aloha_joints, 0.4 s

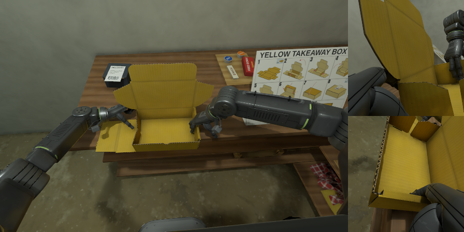R joints 64 49 -87 108 67 -60 5, 447 -150 859, -17 -24 -95, 54 79 -30, 81, tips 12 -11 103, 20 89 104, 6 89 105, -9 34 55, -18 32 50. L joints 38 31 -49 54 140 -61 -75, 546 116 859, -12 -76 -64, -56 59 -58, 81, tips 19 7 104, 20 -91 104, 5 -90 106, -8 -33 56, -17 -32 51. Torso joints 758. Base. Head -5 53. Camera 123 -7 1420, 60 -5 -80, -8 -100 0
[0.668, 0.545, -0.850, 0.948, 2.438, -1.071, -1.313, 1.00, 0.019, 0.007, 0.104, 0.020, -0.091, 0.104, 0.005, -0.090, 0.106, -0.008, -0.033, 0.056, -0.017, -0.032, 0.051, 1.112, 0.855, -1.520, 1.877, 1.163, -1.041, 0.091, 1.00, 0.012, -0.011, 0.103, 0.020, 0.089, 0.104, 0.006, 0.089, 0.105, -0.009, 0.034, 0.055, -0.018, 0.032, 0.050, 0.758, 0.000, 0.000, 0.000, -0.081, 0.931]

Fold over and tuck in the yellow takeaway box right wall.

[0.667, 0.516, -0.838, 0.889, 2.442, -1.106, -1.380, 1.00, -0.008, 0.017, 0.095, 0.021, -0.092, 0.102, 0.005, -0.091, 0.106, -0.008, -0.033, 0.056, -0.017, -0.032, 0.050, 1.092, 0.832, -1.530, 1.835, 1.149, -1.028, 0.083, 0.89, 0.012, -0.010, 0.103, 0.020, 0.089, 0.104, 0.004, 0.074, 0.106, -0.009, 0.034, 0.056, -0.017, 0.033, 0.050, 0.757, 0.000, 0.000, 0.000, -0.082, 0.931]
